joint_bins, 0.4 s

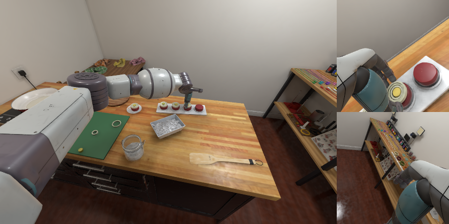R joints 125 102 -82 129 69 -102 65, 422 -584 1307, 0 0 -100, 69 -72 0, 119, tips 21 -14 152, 30 130 154, 6 130 155. L joints 95 23 -97 71 54 -54 58, 900 35 961, 0 0 -100, -100 7 0, 47, tips 21 -22 153, 30 -92 154, 5 -87 155. Torso joints 539. Base. Head 12 41. Camera 148 17 1525, 74 15 -66, 20 -98 0

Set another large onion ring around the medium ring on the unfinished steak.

128 128 128 128 128 128 128 255 128 128 128 128 128 128 128 128 128 128 128 128 127 128 128 128 104 128 132 128 128 125 128 128 126 128 128 128 128 128 128 128
